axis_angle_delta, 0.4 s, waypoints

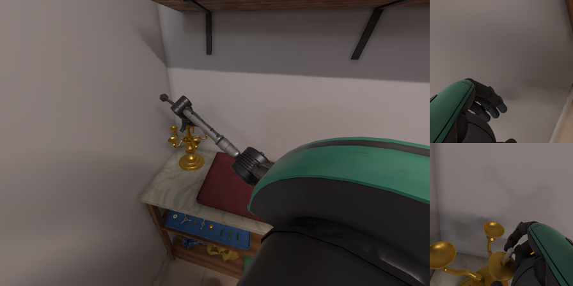R 629 -440 239, 35 2 -94, 27 -96 7, 28, tips 16 18 106, 17 77 108, 7 45 64, -10 42 57, -22 41 51. L 268 230 -13, -3 4 -100, -100 5 3, 39, tips 15 -20 124, 21 -74 125, 4 -74 126, -12 -75 122, -28 -76 109. Base. Head -46 34. Camera 71 -64 604, 57 -59 -57, -72 -70 1

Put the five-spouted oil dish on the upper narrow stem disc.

right position: -0.3 -0.1 0.5; rotation: -0.02 0.93 -0.37 0.1; gripper: 3.0; thumb: 0.0 -0.1 0.0; index: 0.0 0.2 0.0; middle: 0.0 -0.1 1.0; ring: 0.0 -0.2 0.8; little: 0.1 -0.2 0.7
left position: 0.0 0.0 0.0; thumb: 0.0 0.0 0.0; index: 0.0 0.0 0.0; middle: 0.0 0.0 0.0; ring: 0.0 0.0 0.0; little: 0.0 0.0 0.0
base: 0.0 0.0 0.0
